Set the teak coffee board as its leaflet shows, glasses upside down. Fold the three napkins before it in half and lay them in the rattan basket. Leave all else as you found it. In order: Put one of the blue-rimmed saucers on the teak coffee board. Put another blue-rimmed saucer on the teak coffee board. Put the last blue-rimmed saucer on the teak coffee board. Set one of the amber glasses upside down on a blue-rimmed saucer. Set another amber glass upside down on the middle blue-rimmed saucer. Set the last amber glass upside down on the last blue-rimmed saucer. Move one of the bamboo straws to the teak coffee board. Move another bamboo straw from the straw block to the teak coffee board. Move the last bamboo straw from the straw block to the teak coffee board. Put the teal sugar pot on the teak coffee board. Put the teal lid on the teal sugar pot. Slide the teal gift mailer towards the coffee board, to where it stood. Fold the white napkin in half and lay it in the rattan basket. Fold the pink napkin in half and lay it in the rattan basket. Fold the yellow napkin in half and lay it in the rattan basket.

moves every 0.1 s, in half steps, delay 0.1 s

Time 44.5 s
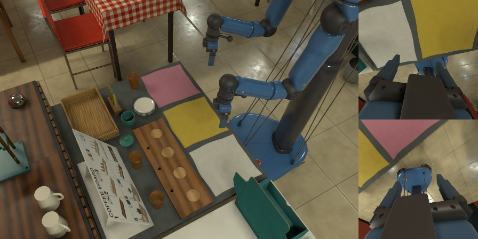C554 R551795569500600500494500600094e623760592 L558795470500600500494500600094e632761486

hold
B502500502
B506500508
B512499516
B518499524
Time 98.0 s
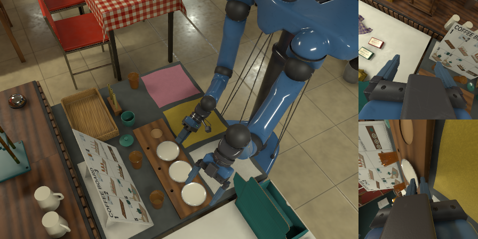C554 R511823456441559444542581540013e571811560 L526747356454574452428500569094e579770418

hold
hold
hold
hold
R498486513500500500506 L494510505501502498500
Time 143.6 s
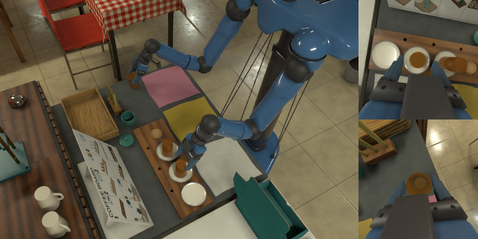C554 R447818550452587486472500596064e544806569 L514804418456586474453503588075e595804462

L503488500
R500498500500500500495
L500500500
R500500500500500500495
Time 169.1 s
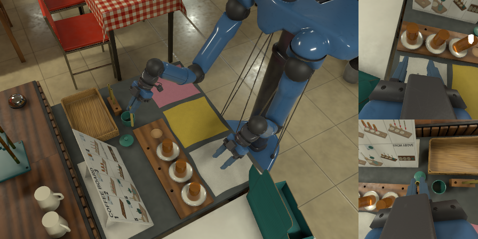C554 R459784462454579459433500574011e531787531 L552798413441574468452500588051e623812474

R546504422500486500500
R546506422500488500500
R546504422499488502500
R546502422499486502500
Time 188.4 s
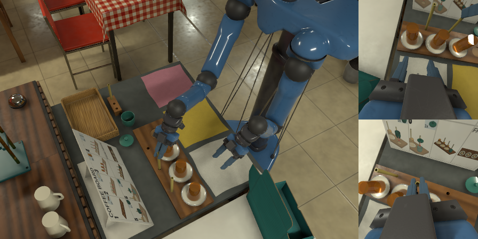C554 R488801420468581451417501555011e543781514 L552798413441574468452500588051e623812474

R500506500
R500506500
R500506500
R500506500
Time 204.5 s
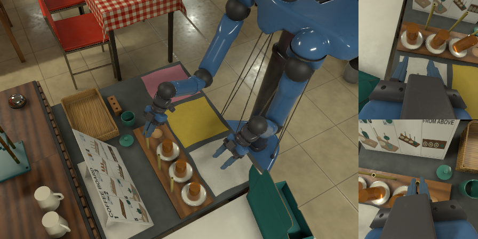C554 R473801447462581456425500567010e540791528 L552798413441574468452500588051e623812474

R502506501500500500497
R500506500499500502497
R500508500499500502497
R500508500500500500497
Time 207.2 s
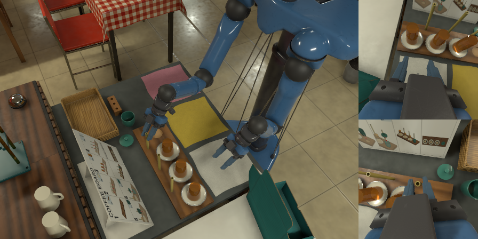C554 R473804447461581456425500567024e541792529 L552798413441574468452500588051e623812474

hold
R504482505
R509462512
R512444517
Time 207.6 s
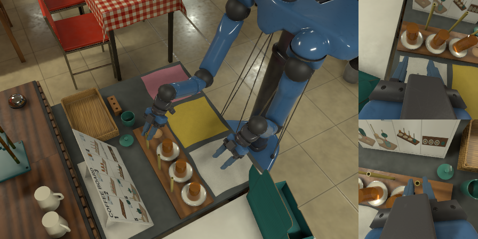C554 R474800448461581456425500567024e541792529 L552798413441574468452500588051e623812474

R511440526501502498517
R488466546505512494500
R463500565510520490533
R453514572512522487500
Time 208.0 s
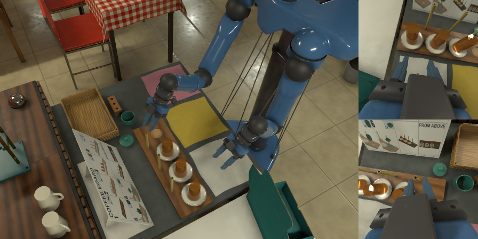C554 R473793456461583460430501571024e537790529 L552798413441574468452500588051e623812474

R452518574512522487540
R453520572511522488536
R457524567510520490527
R459536561508516489500
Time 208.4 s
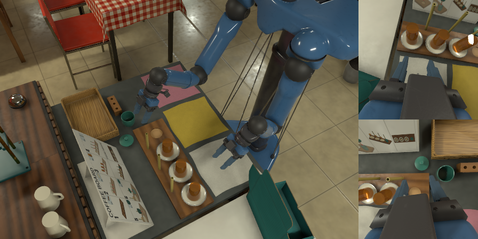C554 R462797472464589474442500582072e532789533 L552798413441574468452500588051e623812474

R459548557507512488505
R461554555507510488500
R461552551507508490503
R469540541506508492500
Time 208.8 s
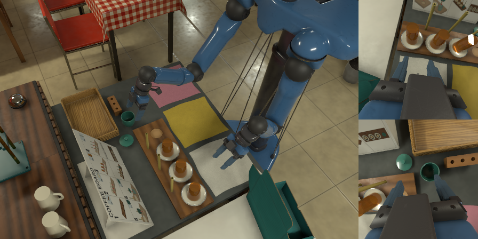C554 R453808485470594482450501587085e528789538 L552798413441574468452500588051e623812474

R480528530505506494500
R491514516
hold
hold
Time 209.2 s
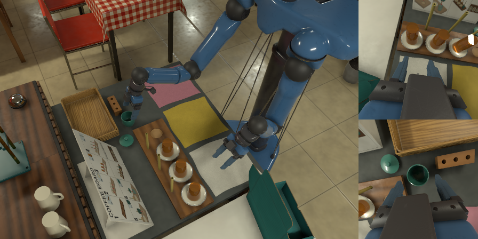C554 R449813490473595486453500588085e526789540 L552798413441574468452500588051e623812474

hold
R498508499
R498518499
R496528499
R494532498
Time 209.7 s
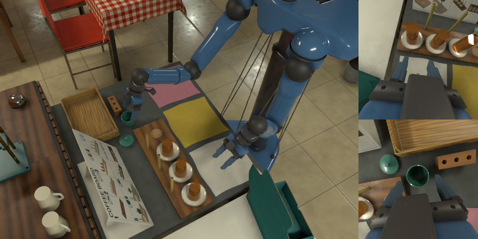C554 R449817490473595486453500588085e527790540 L552798413441574468452500588051e623812474

R494536498
R494536498499500502500
R496528499
R498520499
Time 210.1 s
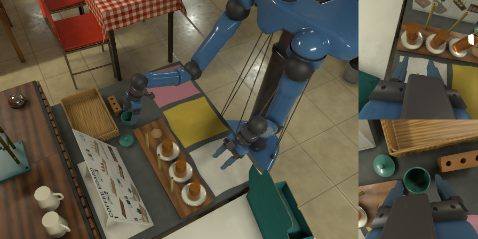C554 R448824489473595486453500588085e527791541 L552798413441574468452500588051e623812474

hold
R500502500
hold
hold
R500500500500500500495
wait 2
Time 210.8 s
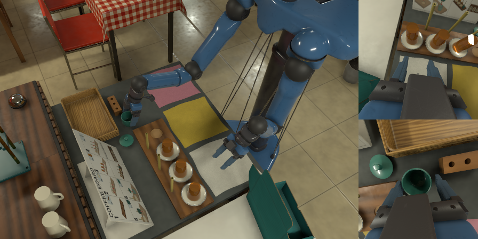C554 R447826489473595485453500588085e528791541 L552798413441574468452500588051e623812474

hold
R500498500500500500495
hold
R502498501500500500495
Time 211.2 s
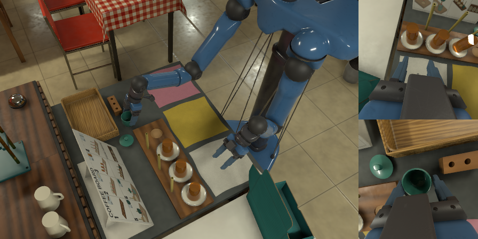C554 R447826489473595485453500588075e528791541 L552798413441574468452500588051e623812474

R502500501
R500500500500500500495
R500500500
R500500500500500500495
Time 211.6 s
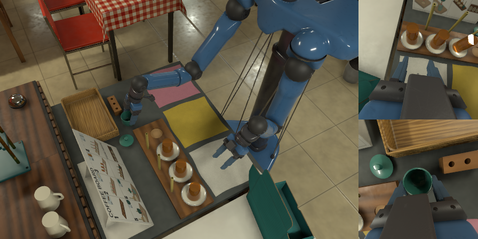C554 R448826489473595485453500588067e528791541 L552798413441574468452500588051e623812474

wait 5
R500486500
R503472500
R511460498
R524456495500502500500
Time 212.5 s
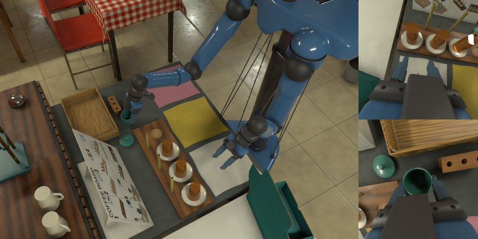C554 R449820489473595485453500588067e527790540 L552798413441574468452500588051e623812474

R540462493
R554474488
R557486478
R554494471
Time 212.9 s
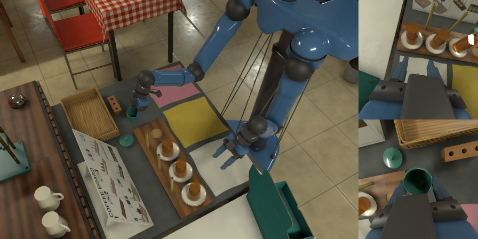C554 R461815485472595486454500589067e532793539 L552798413441574468452500588051e623812474

R554500468
R555502467
R557502468
R555500467
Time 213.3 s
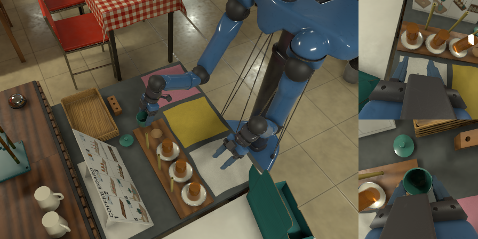C554 R473815478472595486454500589067e539796537 L552798413441574468452500588051e623812474

R554500465
R550504467
R534508471
R518510476
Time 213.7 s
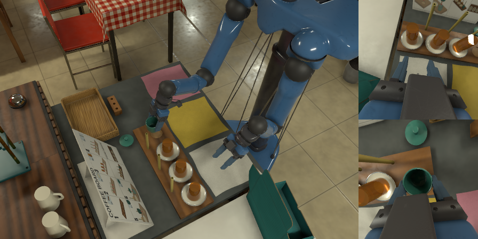C554 R482816472472595486454500589067e544797535 L552798413441574468452500588051e623812474

R508506486
hold
hold
hold
hold
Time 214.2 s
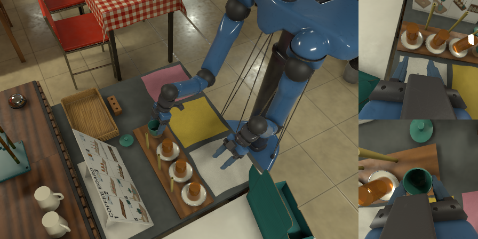C554 R482817470473595486454500589067e544796534 L552798413441574468452500588051e623812474

R503506500
R504510501
R506512502
R506510502
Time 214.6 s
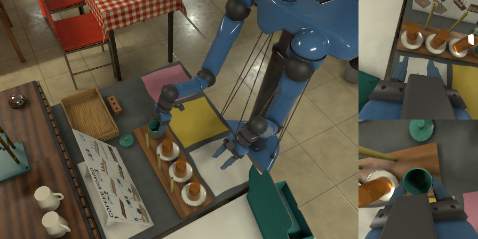C554 R483820470473595486453500589067e545797535 L552798413441574468452500588051e623812474

R503506502
R502502501
hold
hold
hold
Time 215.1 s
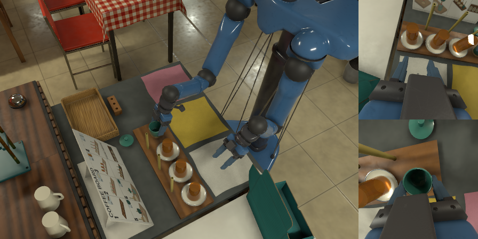C554 R484820470473595486453500589067e545798535 L552798413441574468452500588051e623812474

hold
R500500500
R500504500
R500504500
R500504500
R502504501
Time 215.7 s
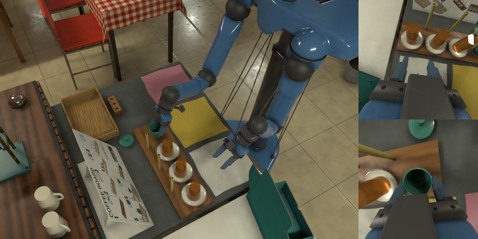C554 R484822470473595486453500589067e546798536 L552798413441574468452500588051e623812474

R502504501
R500504500
R500506500
R500498500
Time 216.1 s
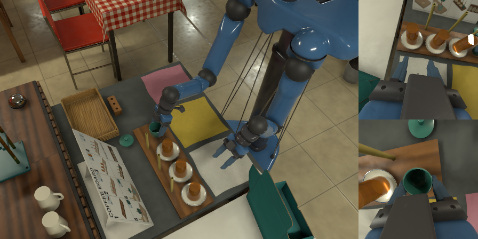C554 R484822470472595485454500589067e546798536 L552798413441574468452500588051e623812474

hold
hold
hold
hold
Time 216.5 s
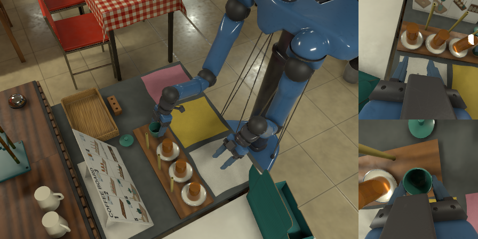C554 R484822470473595486453500589067e546798536 L552798413441574468452500588051e623812474

hold
R500500500500500500515
hold
hold
hold
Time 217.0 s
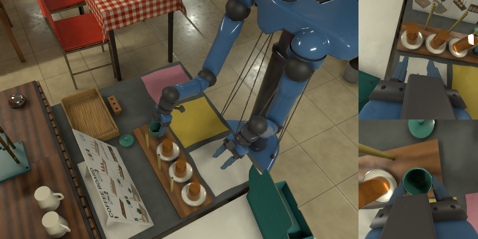C554 R484822470473595486453500589081e546798536 L552798413441574468452500588051e623812474

hold
hold
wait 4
R500486500
R500470500
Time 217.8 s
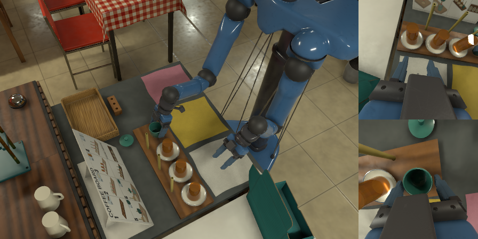C554 R484821470473595486453500589082e546798535 L552798413441574468452500588051e623812474

R500452500
R498446503500500500495
R478462516
R457484527500498500500
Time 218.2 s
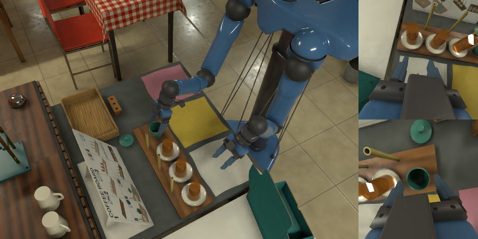C554 R480811473472595485453500588077e542795533 L552798413441574468452500588051e623812474

R447496527
R444500518500500500495
R447504497
R447508477500500500495
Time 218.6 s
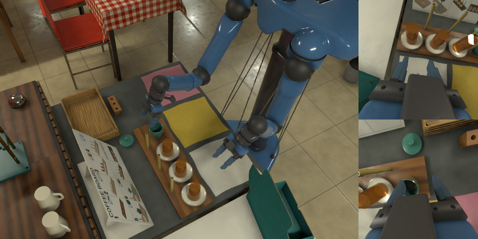C554 R470811475473595485453500588072e536792533 L552798413441574468452500588051e623812474

R446510469
R446510469500500500495
R446510469
R447512470499500502495
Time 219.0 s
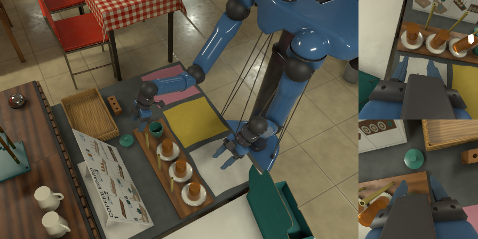C554 R456814467474595486453500588057e528784528 L552798413441574468452500588051e623812474

R456524472
R466536475499500502495
R476536479
R484526485499500502495
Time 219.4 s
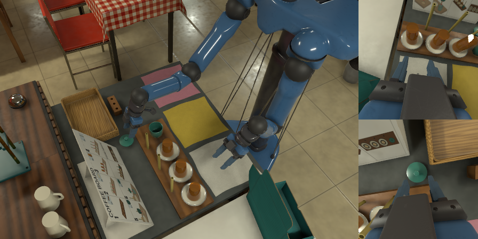C554 R450821462473595485453500588052e523777525 L552798413441574468452500588051e623812474

R492512491
R500504497500500500495
hold
R500498500500500500495
